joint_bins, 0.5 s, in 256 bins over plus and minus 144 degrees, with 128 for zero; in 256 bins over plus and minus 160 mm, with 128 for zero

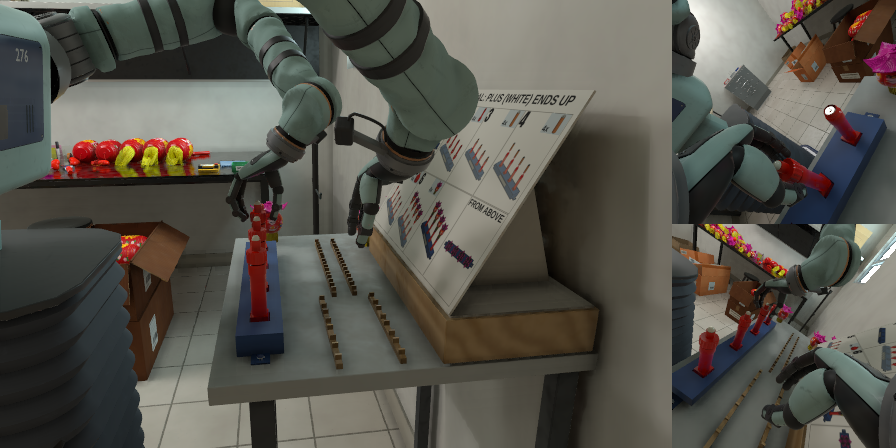R joints 111 43 -121 76 -25 59 92, 520 -71 932, -24 1 -97, 4 100 0, 30, tips 13 18 105, 18 60 105, 4 61 105. L joints 112 44 -117 98 -73 95 11, 392 149 905, 1 0 -100, 97 -25 1, 36, tips 13 -15 104, 18 -64 105, 3 -64 105. Torso joints 230. Base. Camera 405 -629 1107, 14 95 -28, 99 -15 0

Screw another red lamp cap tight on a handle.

128 128 128 128 128 128 128 96 128 128 128 128 128 128 128 128 128 122 144 132 136 144 102 172 115 128 128 128 128 128 128 128 128 128 127 128 128 128
